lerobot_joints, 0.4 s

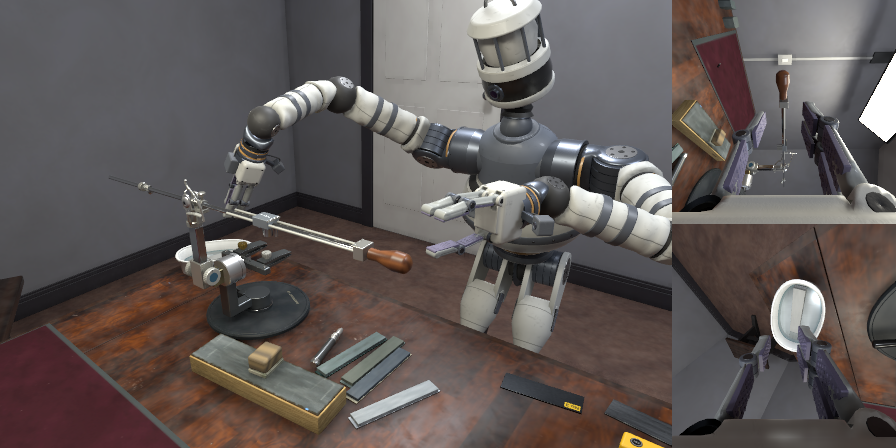R joints 156 38 32 67 -79 -81 38, 523 -484 167, 9 -48 -87, 44 80 -40, 35. L joints 98 43 116 111 13 49 155, 622 111 285, 95 -31 0, 0 -1 100, 46. Torso joints 378. Camera 1188 401 555, -70 -60 -38, -64 77 -3
{"right_j1.pos": 155.7, "right_j2.pos": 38.4, "right_j3.pos": 32.0, "right_j4.pos": 67.1, "right_j5.pos": -78.9, "right_j6.pos": -81.1, "right_j7.pos": 38.0, "right_grip.pos": 29, "left_j1.pos": 98.4, "left_j2.pos": 43.4, "left_j3.pos": 115.9, "left_j4.pos": 111.0, "left_j5.pos": 12.9, "left_j6.pos": 49.2, "left_j7.pos": 154.6, "left_grip.pos": 38, "t1.pos": 377.9}

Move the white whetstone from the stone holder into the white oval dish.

{"done": true}
